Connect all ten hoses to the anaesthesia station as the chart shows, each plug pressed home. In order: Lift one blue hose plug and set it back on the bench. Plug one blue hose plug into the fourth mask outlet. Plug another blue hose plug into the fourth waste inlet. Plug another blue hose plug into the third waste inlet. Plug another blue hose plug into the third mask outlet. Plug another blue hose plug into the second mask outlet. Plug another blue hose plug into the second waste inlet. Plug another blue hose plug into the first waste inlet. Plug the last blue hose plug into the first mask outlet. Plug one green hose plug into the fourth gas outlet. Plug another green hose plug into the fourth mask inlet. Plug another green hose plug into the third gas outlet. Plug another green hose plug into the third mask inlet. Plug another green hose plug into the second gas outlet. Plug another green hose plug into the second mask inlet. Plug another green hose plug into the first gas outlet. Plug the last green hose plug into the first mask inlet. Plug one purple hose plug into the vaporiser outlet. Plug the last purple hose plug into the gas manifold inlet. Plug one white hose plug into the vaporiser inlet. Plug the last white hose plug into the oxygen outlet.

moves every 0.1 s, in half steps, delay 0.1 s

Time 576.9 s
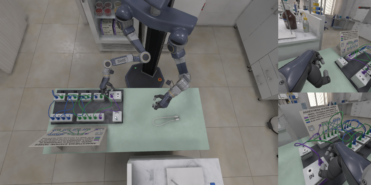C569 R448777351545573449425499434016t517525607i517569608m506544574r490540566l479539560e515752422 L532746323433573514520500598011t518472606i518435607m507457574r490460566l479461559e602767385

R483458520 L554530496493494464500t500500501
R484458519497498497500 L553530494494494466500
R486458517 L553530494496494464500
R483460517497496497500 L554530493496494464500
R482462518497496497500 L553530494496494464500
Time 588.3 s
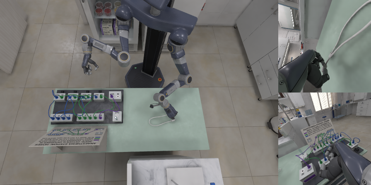C569 R422743379556565448432500426017t517525607i517569608m506544574r490540566l479539560e478722396 L579793316558579517473500596002t518466606i519442608m507456563r490459557l479460552e602765382

R538514492500496500500 L494438505497526518500
R556520486500492500500 L495444507498526520500
R568524481499490498500 L495446507498528520500t501492496r500499499
R572528480499492498500 L494448505500528518500t501493497l500499500
R574528482500492500500e575506523 L494448505500526518500t501492496i501509495
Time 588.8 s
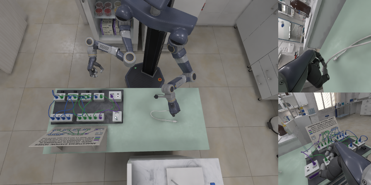C569 R434747375559564451436500423017t517525607i517569608m506544574r490540566l479539560e490725398 L577777317546589501498500600003t518466606i519442608m507455563r490458556l478459551e609763386

R572526480500490500500 L492450507500526518500t501493497i501508496
R572526480500490500500 L492450507503526519500
R571528481500492500500 L494448505504528517500e520480496
R571528481499492498500 L494448505506528519500i500508495e520478493
R571526481499490498500 L492450507506526519500e515480490
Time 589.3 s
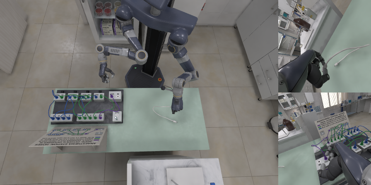C569 R455755369563564456443500418017t517525607i517569608m506544574r490540566l479539560e511727406 L574763317529595493524499597002t518466606i520442608m507455563r490457556l478458551e614759386

R571526481500490500500 L492450507506526519500e511478488
R572526480500490500500 L494448505507526518500e511476485
R572528480500490500500 L494448505507528518500e510474481
R572528480499492498500 L492450507510528518500
R571526481499492498500e542494543 L492450507512526516500
